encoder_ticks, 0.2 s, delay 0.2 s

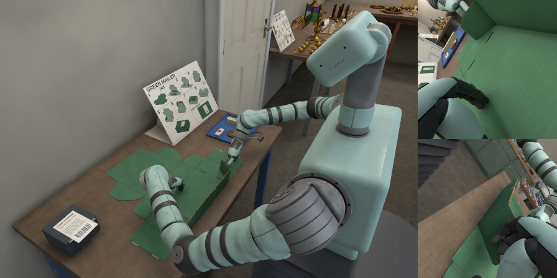R joints 33 59 -43 102 112 -63 -50, 425 -194 30, 13 9 -99, -4 100 8, 30, tips 13 10 91, 13 69 91, 5 37 62. L joints 45 21 -30 73 88 -83 -39, 528 59 14, 14 -1 -99, 0 100 -1, 70, tips 12 2 104, 15 -80 105, 3 -80 105. Torso joints 254. Base. Camera 20 599 804, 44 -68 -58, -84 -55 0
2429,2714,1556,3206,3317,1334,1480,30,13,10,91,13,69,91,5,37,62,2555,2285,1706,2882,3054,1104,1605,70,12,2,104,15,-80,105,3,-80,105,254,0,0,2048

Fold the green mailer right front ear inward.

2496,2648,1516,3187,3259,1333,1564,31,13,10,90,13,69,91,5,36,62,2553,2281,1704,2868,3047,1109,1594,68,13,0,104,17,-79,106,3,-80,105,253,0,0,2048
